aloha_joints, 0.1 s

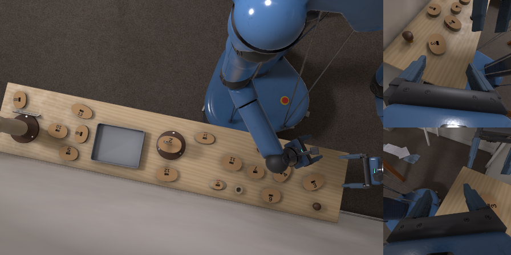R joints -19 -7 92 51 -79 82, 342 52 96, -12 77 -63, 96 26 14, 74. L joints 17 10 69 46 -99 67, 448 164 73, -6 -76 -64, -100 8 0, 94. Torso joints 743. Base. Camera 315 -396 1389, -9 1 -100, 14 99 0
[0.304, 0.168, 1.200, 0.804, -1.726, 1.166, 1.00, -0.326, -0.120, 1.597, 0.896, -1.381, 1.428, 0.78, 0.743, 0.000, 0.000, 0.000]

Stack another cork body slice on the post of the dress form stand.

[0.301, 0.166, 1.203, 0.804, -1.724, 1.170, 1.00, -0.276, 0.003, 1.446, 0.899, -1.404, 1.426, 0.78, 0.743, 0.000, 0.001, 0.001]
